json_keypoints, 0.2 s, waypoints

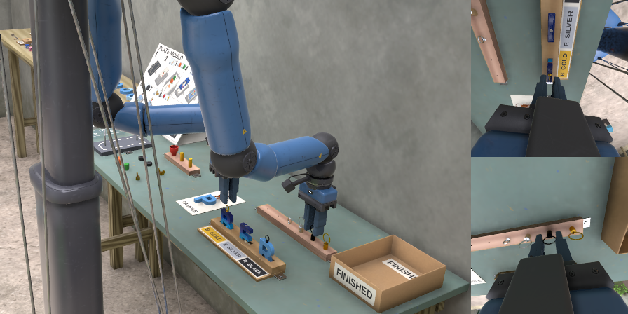R 479 -136 56, 0 0 -100, -2 -100 0, 25. L 323 32 108, 0 0 -100, -99 17 0, 14. Base. Camera -550 -1223 860, 53 75 -38, 83 -56 5
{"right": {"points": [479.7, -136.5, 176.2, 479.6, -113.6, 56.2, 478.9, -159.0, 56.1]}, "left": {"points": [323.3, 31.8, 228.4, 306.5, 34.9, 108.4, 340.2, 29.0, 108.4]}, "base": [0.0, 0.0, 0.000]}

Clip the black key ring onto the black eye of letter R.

{"right": {"points": [479.8, -136.6, 185.9, 479.6, -126.2, 65.9, 479.2, -146.4, 65.9]}}
